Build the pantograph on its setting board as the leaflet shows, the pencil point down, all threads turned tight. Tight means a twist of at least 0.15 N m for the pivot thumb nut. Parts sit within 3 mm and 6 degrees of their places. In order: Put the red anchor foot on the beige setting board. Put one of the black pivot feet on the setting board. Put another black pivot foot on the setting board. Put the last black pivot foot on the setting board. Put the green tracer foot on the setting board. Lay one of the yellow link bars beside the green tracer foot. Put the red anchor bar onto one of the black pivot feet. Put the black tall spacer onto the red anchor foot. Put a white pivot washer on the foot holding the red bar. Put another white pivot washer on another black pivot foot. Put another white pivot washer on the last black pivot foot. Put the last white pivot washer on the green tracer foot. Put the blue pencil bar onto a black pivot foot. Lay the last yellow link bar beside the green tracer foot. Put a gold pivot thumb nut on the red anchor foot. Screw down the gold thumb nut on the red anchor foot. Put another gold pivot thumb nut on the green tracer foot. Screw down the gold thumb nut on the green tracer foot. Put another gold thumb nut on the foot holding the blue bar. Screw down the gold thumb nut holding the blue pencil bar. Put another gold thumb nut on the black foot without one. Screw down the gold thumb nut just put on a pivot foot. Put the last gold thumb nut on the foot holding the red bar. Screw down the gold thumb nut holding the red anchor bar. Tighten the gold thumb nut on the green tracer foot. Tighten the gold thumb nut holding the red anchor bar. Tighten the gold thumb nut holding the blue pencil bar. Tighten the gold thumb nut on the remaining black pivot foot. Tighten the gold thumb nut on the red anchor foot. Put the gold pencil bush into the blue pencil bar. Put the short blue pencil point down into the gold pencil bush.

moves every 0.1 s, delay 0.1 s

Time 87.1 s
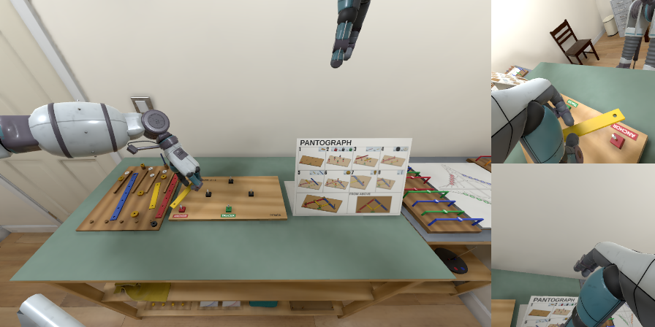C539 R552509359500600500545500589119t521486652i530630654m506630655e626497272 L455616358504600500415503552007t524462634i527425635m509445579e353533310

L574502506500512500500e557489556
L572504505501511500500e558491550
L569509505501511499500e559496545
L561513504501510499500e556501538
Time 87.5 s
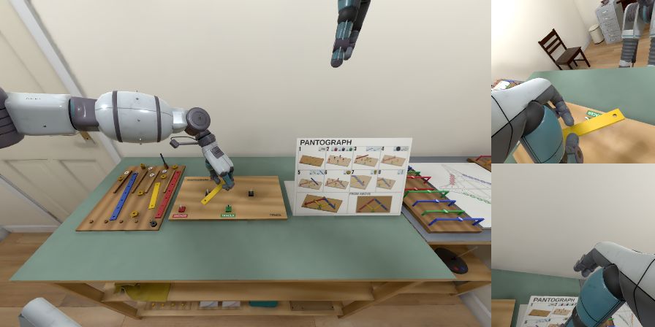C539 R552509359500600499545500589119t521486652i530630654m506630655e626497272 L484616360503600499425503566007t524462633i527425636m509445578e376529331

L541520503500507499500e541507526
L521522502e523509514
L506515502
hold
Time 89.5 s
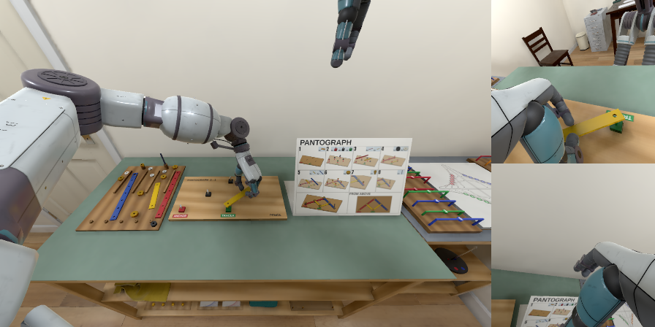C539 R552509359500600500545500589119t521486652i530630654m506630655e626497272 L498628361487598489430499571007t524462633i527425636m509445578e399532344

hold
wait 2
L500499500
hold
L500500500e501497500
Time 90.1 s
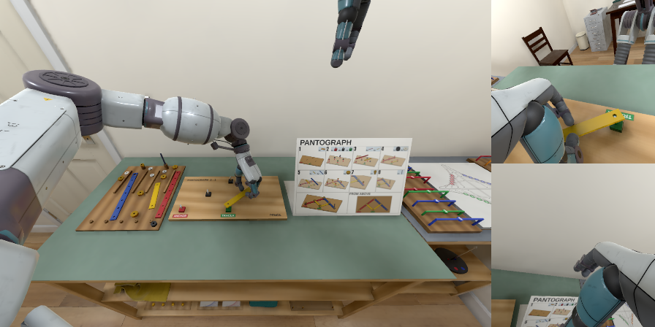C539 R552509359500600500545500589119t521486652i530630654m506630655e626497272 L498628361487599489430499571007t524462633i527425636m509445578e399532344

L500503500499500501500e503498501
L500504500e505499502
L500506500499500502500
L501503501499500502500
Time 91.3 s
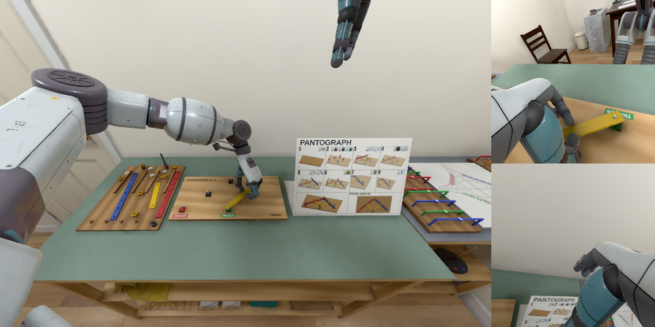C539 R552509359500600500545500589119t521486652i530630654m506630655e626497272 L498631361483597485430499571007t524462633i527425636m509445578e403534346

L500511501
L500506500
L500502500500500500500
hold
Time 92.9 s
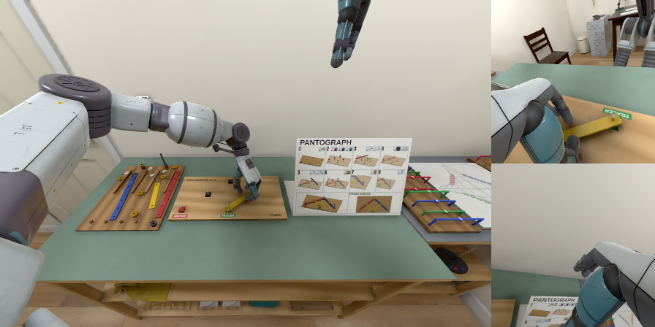C539 R552509359500600500545500589119t521486652i530630654m506630655e626497272 L495629361484597482427501569013t524465633i526420636m509445586e397532343

L434487505504482495500m500501505e422497457
L429493505504480495500e422503450
L429498505504479495500e427506445
L430499506505479496500
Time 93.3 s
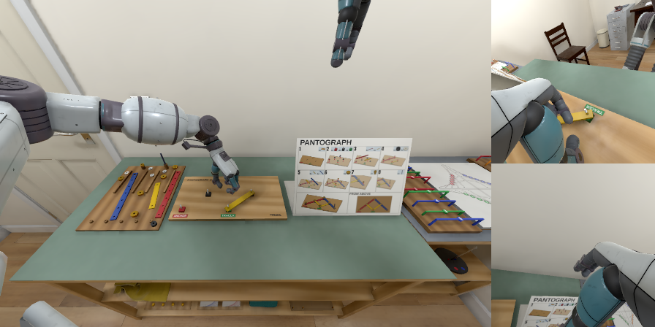C539 R552509359500600500545500589119t521486652i530630654m506630655e627497272 L471625363495599485412503548012t524465633i526420636m509446592e367532324

L430499506506479496500
L429502504506479497500
L429501506506479497500
L431503506506479498500
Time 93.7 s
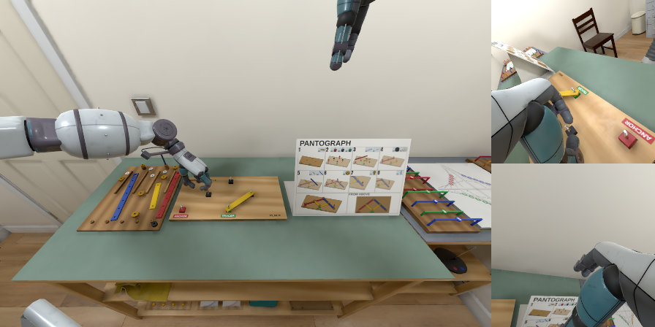C539 R552510359500600500545500589119t521486652i530630654m506630655e626498272 L443626366503600493402505521012t524465633i526420636m509446593e344539298

L434508505506480498500
L442513504505482499500e476516448
L459519503504488500500e486512466
L477521502502493500500e495508485
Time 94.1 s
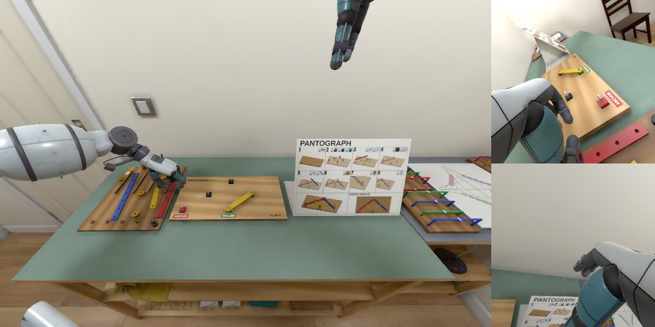C539 R552509359500600500545500589119t521486652i530630654m506630655e627498272 L418629368507600501400507495012t524465633i526420636m509446593e333545278

L492513502e499502496
L498507501
hold
hold
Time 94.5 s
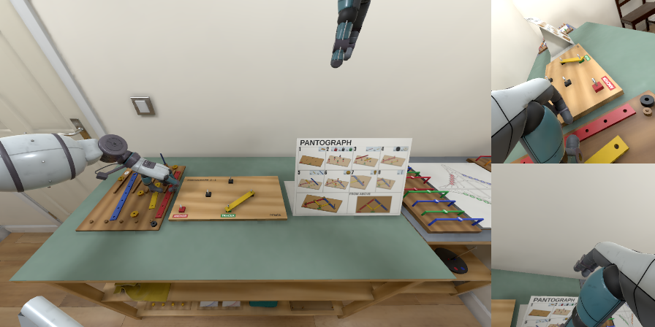C539 R552509359500600500545500589119t521486652i530630654m506630655e626497272 L414634368507600503401507491012t524465633i526420636m509446593e333545277

hold
hold
L501508497500500501500
L501515494
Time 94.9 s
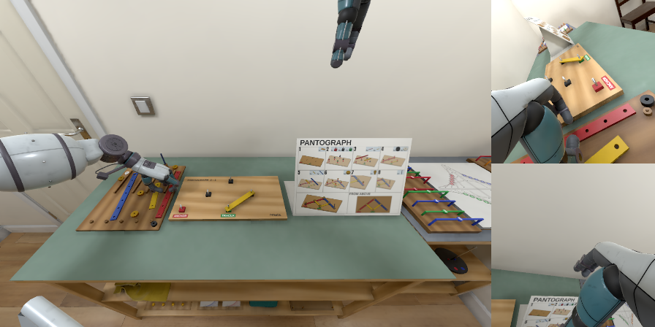C539 R552509359500600500545500589119t521486652i530630654m506630655e626497272 L414634368507600503401507491012t524465633i526420636m509446593e333545277

L501518494
L500513497
L500507500
hold
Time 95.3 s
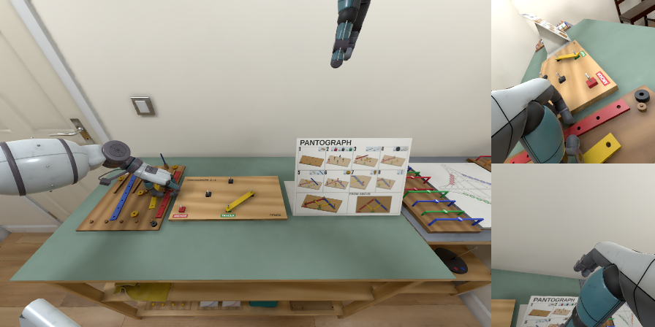C539 R552509359500600500545500589119t521486652i530630654m506630655e626497272 L414640366506600503401506491012t524465633i526420636m509446593e333545278

hold
L500501500
hold
Lt500497500i500504499
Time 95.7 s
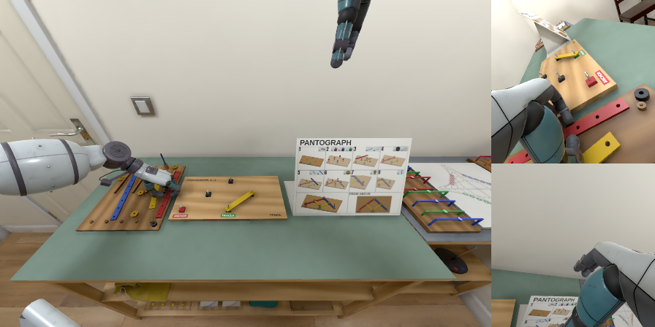C539 R552509359500600500545500589119t521486652i530630654m506630655e626497272 L414640366506600503401506491012t524465633i526420636m509446593e333545278

Lt500495500i501506499
hold
Li500505500
Lt500502500i500501500
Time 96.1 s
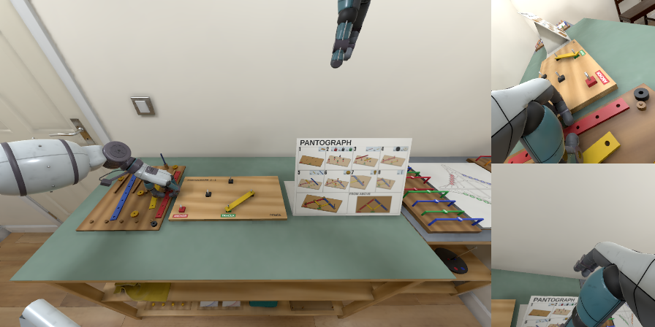C539 R552509359500600500545500589119t521486652i530630654m506630655e626497272 L414640366506600503401506491006t524461633i526424635m509446593e333545278

Lt501499498i501503498m500500498
Lt501496497i501505497m500501496
Lt501497499i501503499
Lt501495499i501504499m500500496
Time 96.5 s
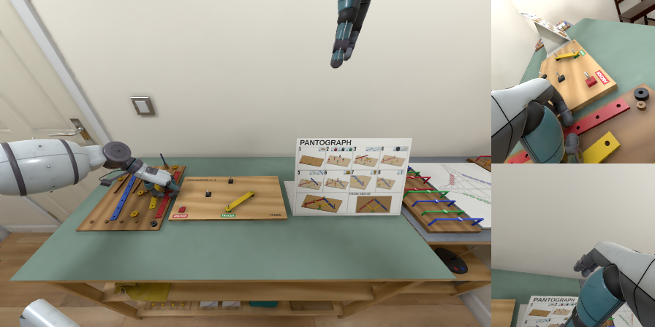C539 R552509359500600500545500589119t521486652i530630654m506630655e626497272 L414640366506600503401506491006t524462633i527425635m509446589e333545278

Li501505499m500500496
Lt501494498i501506498m500500496
Lt501493498i501507497m500500496
Lt501492498i501507497m500500496
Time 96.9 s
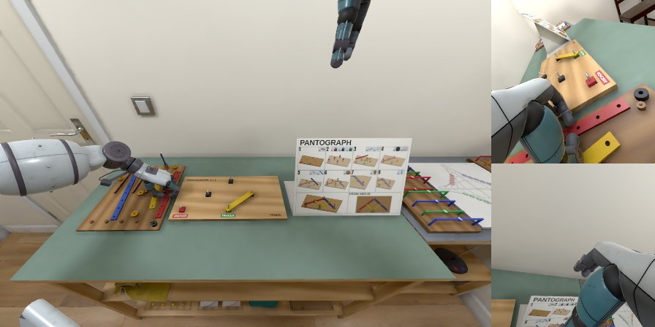C539 R552509359500600500545500589119t521486652i530630654m506630655e626497272 L414640366506600503401506491006t524462633i527425636m509446585e333545278

L500499500m500500496
L500488500
L502475500500501500500i501508496m500499497
L511460499500507500500
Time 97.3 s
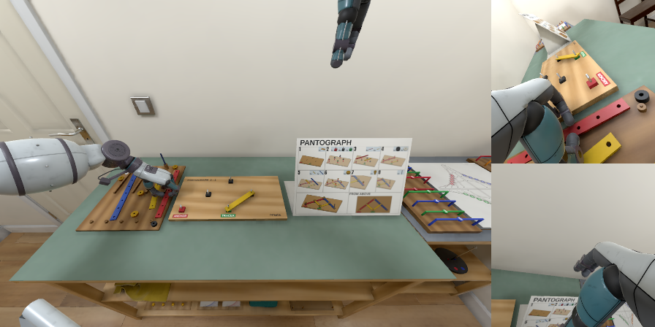C539 R552509359500600500545500589119t521486652i530630654m506630655e626497272 L414635366506600503401506492006t525462634i527425636m509446580e333545276

L522453498500514501500
L538458497500523501500
L551471496500531501500
L560486496499536501500
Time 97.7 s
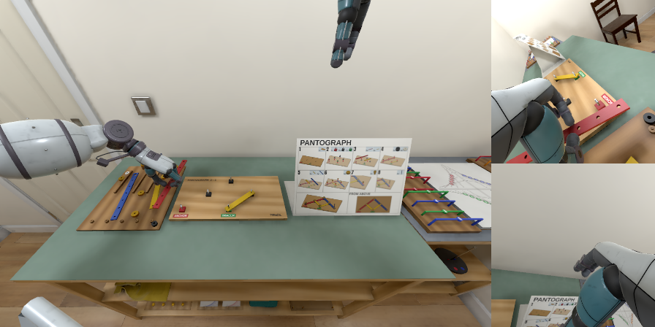C539 R552509359500600500545500589119t521486652i530630654m506630655e626497272 L427619365506600502402505520006t525462634i527426636m509445579e337542286

L562496496499538501500
L560506495499537501500e547485568
L553513495500533501500e548488561
L536518496500522501500
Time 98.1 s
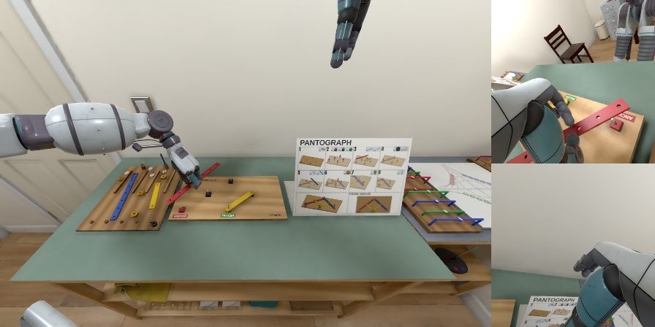C539 R552509359500600500545500589119t521486652i530630654m506630655e626497272 L450620363504600499423504564006t525462634i527426636m509445579e354535312

L519520498500512501500
L505513499
L501506499
hold
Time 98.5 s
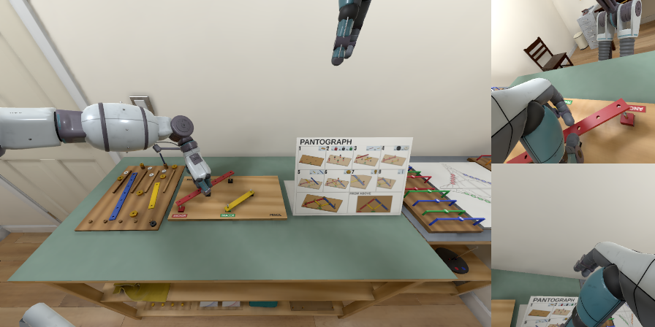C539 R552508359500600500545500589119t521486652i530630654m506630655e626497272 L455625362503600499431503572006t525462634i527426636m509445579e360535318

hold
L500500500
L499501500
L497502500501500502500
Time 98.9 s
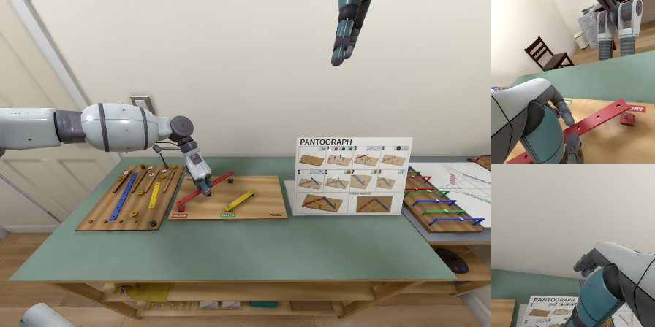C539 R552508359500600500545500589119t521486652i530630654m506630655e626497272 L455625362503600499431503572006t525462634i527426636m509445579e359535318

L497504499
L498506499
L499506499
L500503500
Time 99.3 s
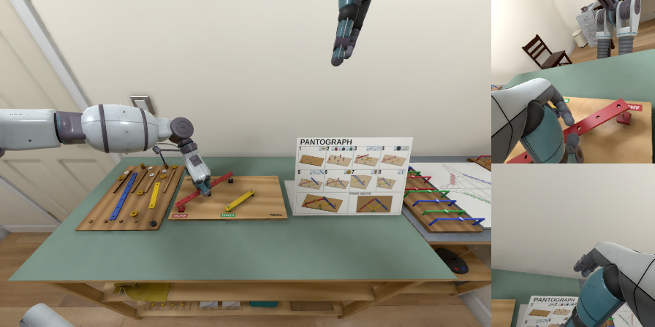C539 R552508359500600500545500589119t521486652i530630654m506630655e626497272 L454627362502600500431501572006t525462634i527426636m509445579e360536318

hold
hold
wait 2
L500502501
L500504501500501500500
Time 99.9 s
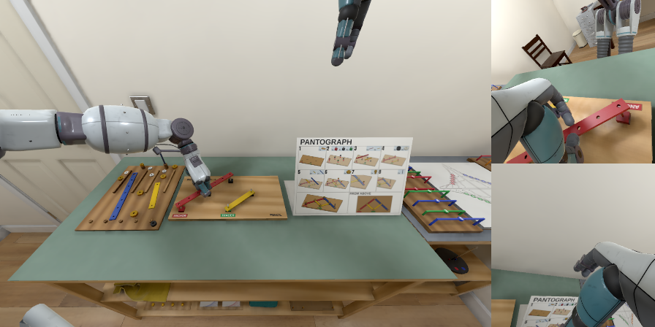C539 R552508359500600500545500589119t521486652i530630654m506630655e626497272 L454628362502600500431501572006t525462634i527426636m509445579e360536318

L500505500
L500504500
L500503500
hold
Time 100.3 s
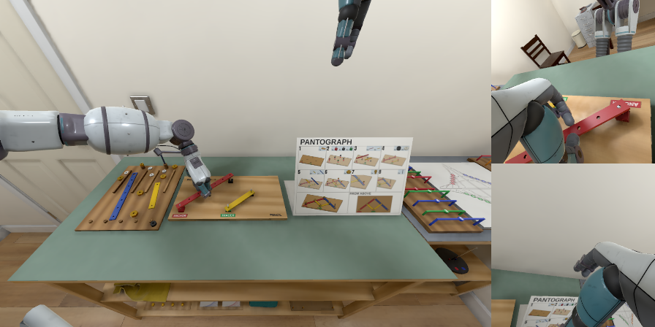C539 R552508359500600500545500589119t521486652i530630654m506630655e626497272 L454629362502600500431501573006t525462634i527426636m509445579e360536318

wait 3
L500500500500499500500
L500500500500499501500
hold
L500500500499500501500
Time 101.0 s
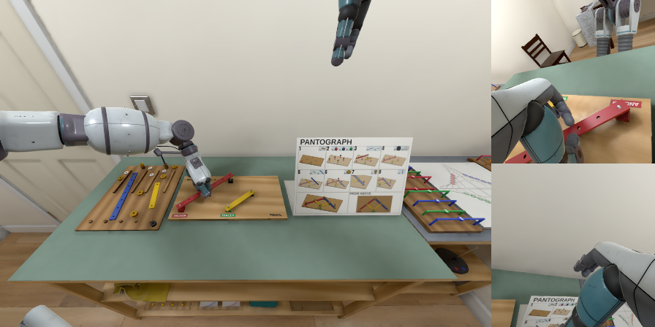C539 R552508359500600500545500589119t521486652i530630654m506630655e626497272 L454629362501600500430501572006t524462634i527426636m509445579e360536318

L500500500499500502500
hold
hold
L500500500t500492496m500499499
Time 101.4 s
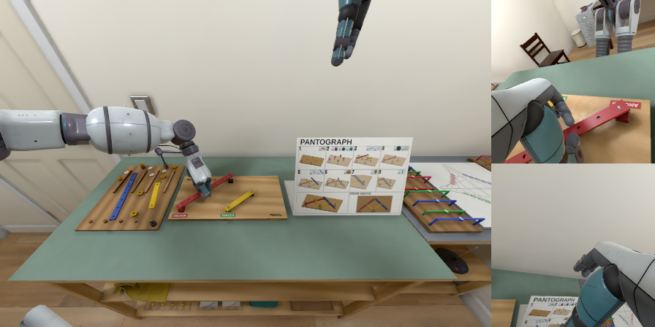C539 R552508359500600500545500589119t521486652i530630654m506630655e626497272 L454629362499600499430500572006t524462634i527426636m509445579e361536319

hold
hold
L500506501
L501512501499500501500e507500506
